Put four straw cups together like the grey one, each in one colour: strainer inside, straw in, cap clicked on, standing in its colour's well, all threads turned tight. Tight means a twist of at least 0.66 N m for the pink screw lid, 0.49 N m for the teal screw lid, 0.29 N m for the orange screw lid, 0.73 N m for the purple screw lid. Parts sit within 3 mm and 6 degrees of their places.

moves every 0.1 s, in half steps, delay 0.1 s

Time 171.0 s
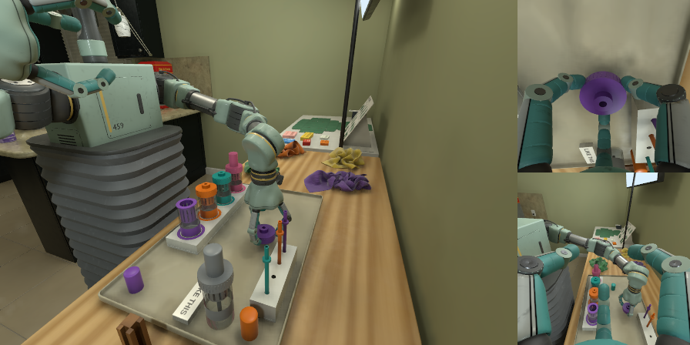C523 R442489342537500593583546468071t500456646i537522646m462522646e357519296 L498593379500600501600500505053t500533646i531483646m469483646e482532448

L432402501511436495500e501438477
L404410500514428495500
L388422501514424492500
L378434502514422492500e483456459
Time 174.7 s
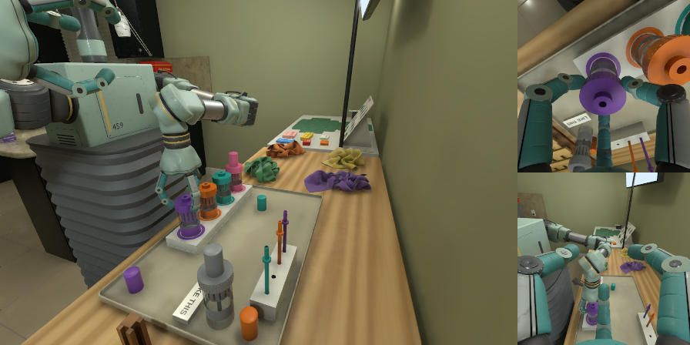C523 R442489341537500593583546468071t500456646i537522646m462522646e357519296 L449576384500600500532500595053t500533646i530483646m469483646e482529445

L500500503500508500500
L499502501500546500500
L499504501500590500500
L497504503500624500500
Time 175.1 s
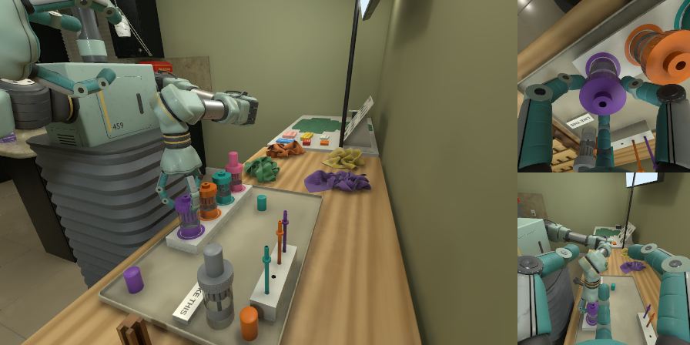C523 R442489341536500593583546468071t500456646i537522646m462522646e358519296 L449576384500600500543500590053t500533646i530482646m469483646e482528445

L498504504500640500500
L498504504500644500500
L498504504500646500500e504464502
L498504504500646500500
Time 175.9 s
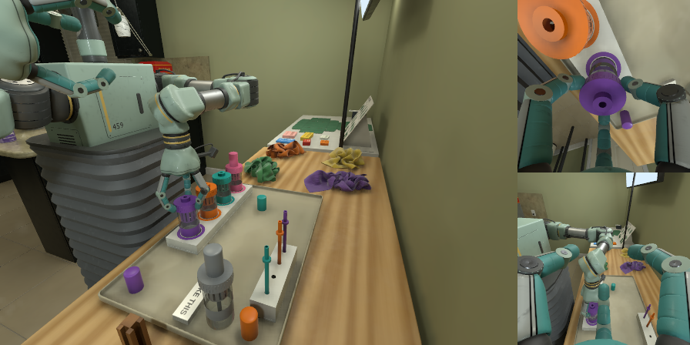C523 R442489341537500593583546468071t500456646i537522646m462522646e357519296 L449577383500600500590500456053t500533645i530482646m469483646e483514445

L498500507500638500500
L498482507500600500500
L500460506500556500500
L500432503499522501500
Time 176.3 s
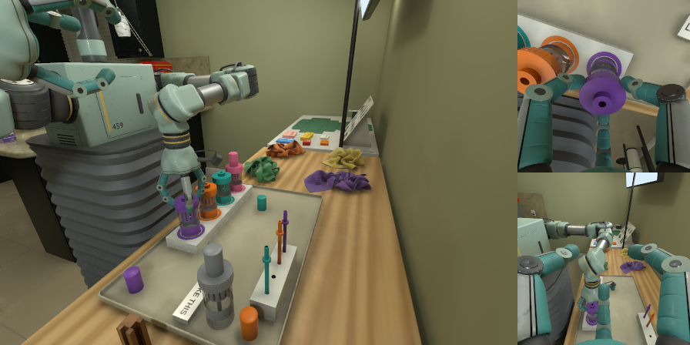C523 R442489341537500593583546468071t500456646i537522646m462522646e357519296 L449575384500600500538500408053t500533645i531483646m470482646e483506445

L500414506496506501500t500480493i469515486
L503408511484502507500
L509410521471500511500e532488574
L516412532461500515500
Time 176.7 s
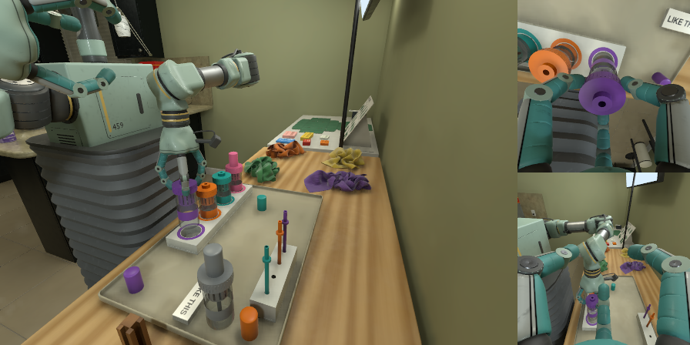C523 R442489341536500593583546468071t500456646i537522646m462522646e357519296 L449563384498600495536496407053t500533645i531483646m470482646e483499448

L522414537456500517500
L524414543454500519500
L524416543454500519500
L524418546454500519500
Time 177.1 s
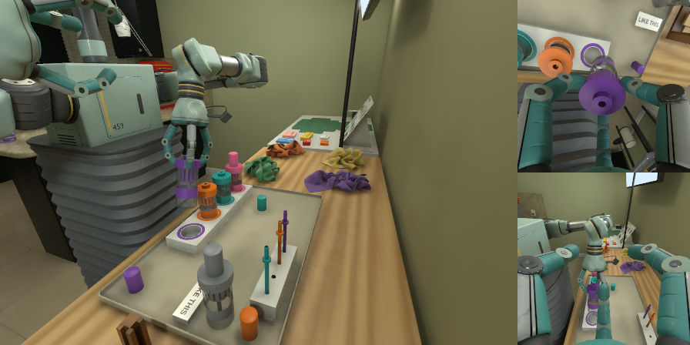C523 R442489342537500593583546468071t500456646i537522646m462522646e358519296 L453549389489595471537477410053t500532645i531483646m470482646e491501466

L526418545456500517500i469514486
L524420546456500517500
L526420545454500519500
L527420546454500519500m530515485
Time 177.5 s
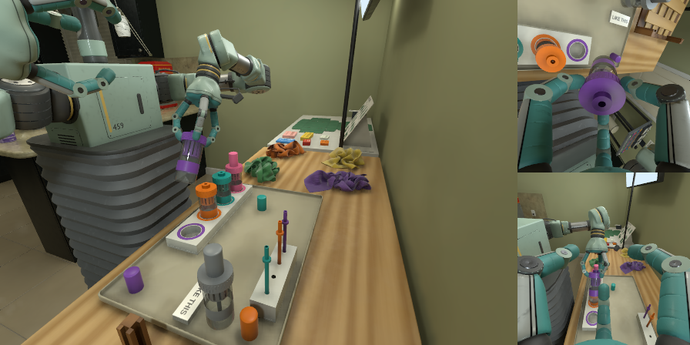C523 R442489341537500593583546468071t500456646i537522646m462522646e357519296 L457536395480583448540459418053t500532645i531482646m470482646e494507486

L527420546454500519500
L527420546453500517500
R498498507 L526422545453500517500
R505498526 L524422543454500519500
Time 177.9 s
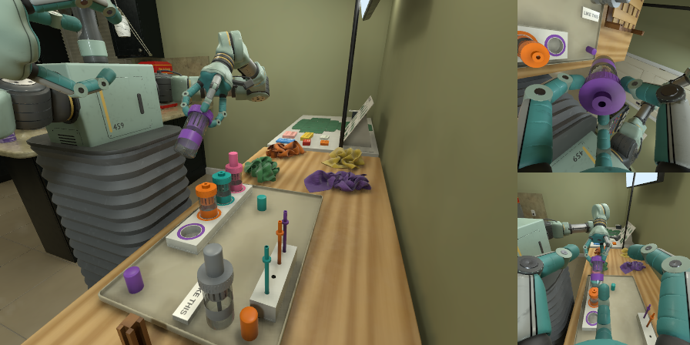C523 R442489342537500593583546468071t500456646i537522646m462522646e357519296 L462521403471561426546442433053t500532645i531482646m470482646e493518506

R516498549 L524422543454500519500
R529498583 L526422545454500519500
R540498609499500501500 L526422545454500519500
R545496629 L526422545453500517500t500481493i468514485
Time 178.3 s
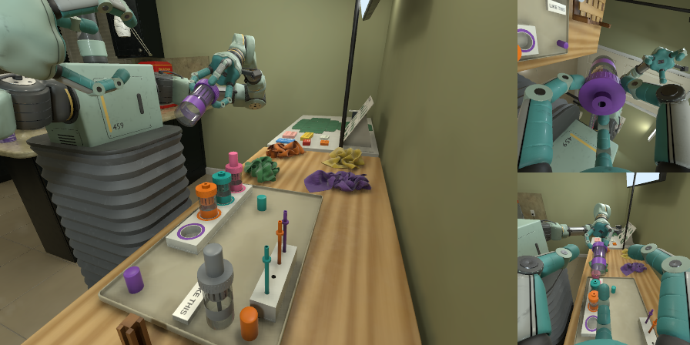C523 R445489349536500593583546468071t500456646i537522646m462522646e360520296 L465509408467541415552433447053t500532645i531482646m470482646e490524514

R547496634 L524422543453500517500
R546496630e583506506 L524426540456500517500
R541498619e583502509 L520432536460500516500
R531498594e569500509 L516446529469500513500
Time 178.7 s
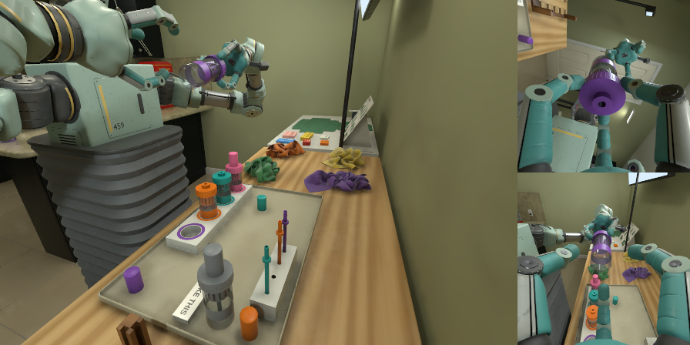C523 R455489373536501593583546468071t500456646i537522646m462522646e374522297 L470495415464512407560427467053t500532645i531482646m470482646e486535521

R524498571e555496509 L509460521476500509500
R517498553 L504476513
R513496546
R517498553
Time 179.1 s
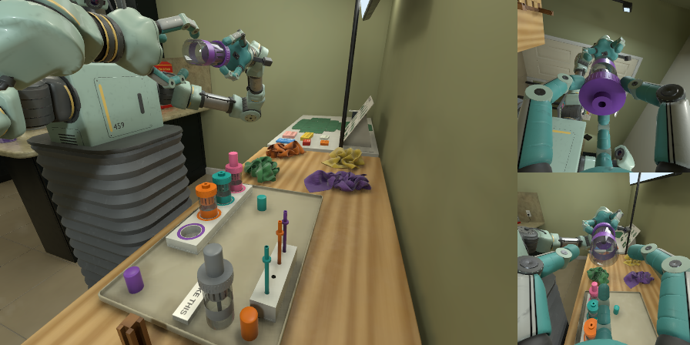C523 R459489383537500593583546467071t500456646i537522646m462522646e382521298 L472489418464500407563426475053t500532645i531482646m470482646e484539521

R519498564
R525498570
R524498569
R518498557
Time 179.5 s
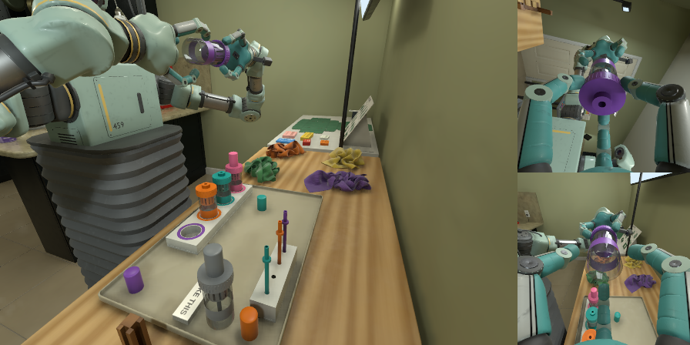C523 R462489392536500593583546468071t500456646i537522646m462522646e388520300 L472489418464500407563426475053t500532645i531482646m470482646e484539521

R512498541
R505498523
R500498511
hold
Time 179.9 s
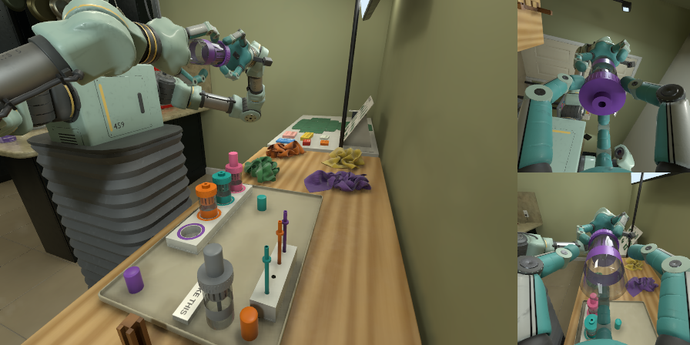C523 R465489399536500593583546468071t500456646i537522646m462522646e395518302 L472489418464500407563426475053t500532645i531482646m470482646e484539521

L497496500
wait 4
R496496498 L496496498
hold
hold
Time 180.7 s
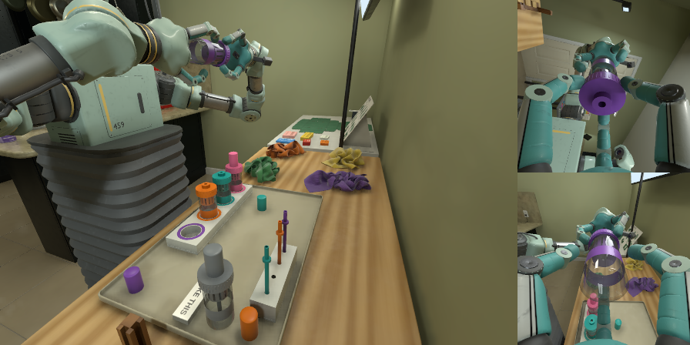C523 R464489399537500593583546467071t500456646i537522646m462522646e395518302 L472489418464500407563426475053t500532645i531482646m470482646e484539521

R497498500 Lm531514485
R499498501
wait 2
R500498503t500508500i494496500m507496500
Rt500512500i490494500m510494500
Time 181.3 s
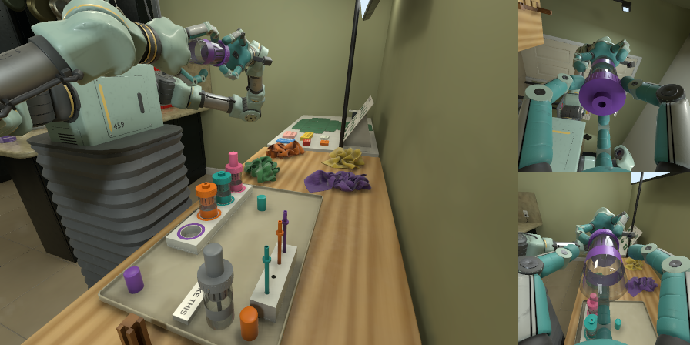C523 R465489399537500593582546467068t500458646i536521646m463521646e395518302 L472489418464500407563426475053t500532645i531482646m470482646e485539521

R500498503t500512500m510494500
Rt500511500i491494500m510494500
Rt500502499i497498499m504498499
Rt500510496i488493495m514492494
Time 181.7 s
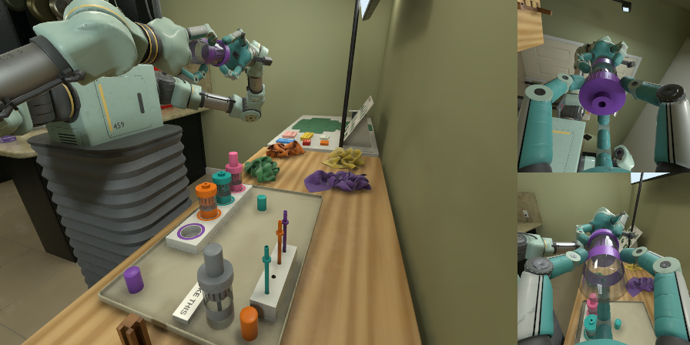C523 R465489399536500593583546467048t500468647i528516646m472516647e395518302 L472489418464500407563426475053t500532645i531482646m470482646e484539521

Rt500519492i477487489m524486488
Rt500523490i474485486m528484485
Rt500522491i475485487m527484486
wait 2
R497498500503500506500 L497498503496500496500
R497498503515500539500 L497498503487500469500
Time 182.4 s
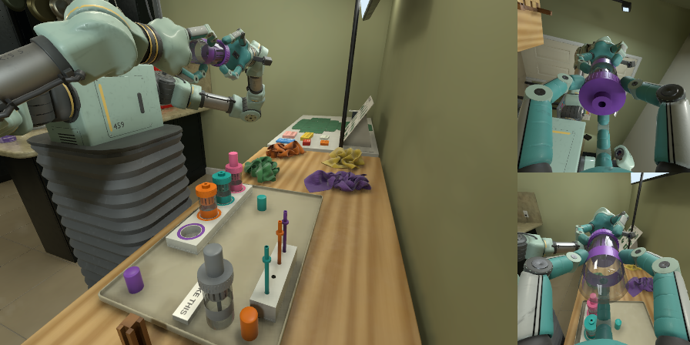C523 R465489399536500593582546468045t500469645i526515645m473515646e395518302 L472489418464500407563426475053t500532645i531482646m470482646e484539521

R499498501530500579500e493476496 L496498501475500438500
R499498501542500609500 L496496501467500413500
R497498500548500623500i474487487m525483486 L497498500463500403500
R497496500548502626500 L497496500462500401500
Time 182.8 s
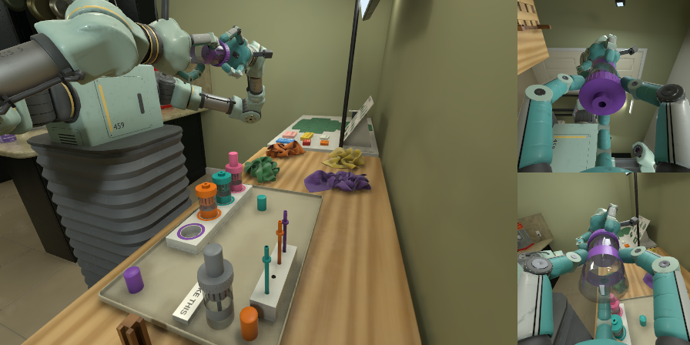C523 R465490399536500593555580478045t500469645i527514645m474516646e394514301 L472489418464500407535407487053t500532645i530482646m469482646e485541519

R497496500549502627500e486456497 L497496500462502401500
R497496503549502627500 L496498501462502401500
R497498503549500627500 L497498503460500400500
R497498503549500627500i473488487m524482486 L497498503460500400500
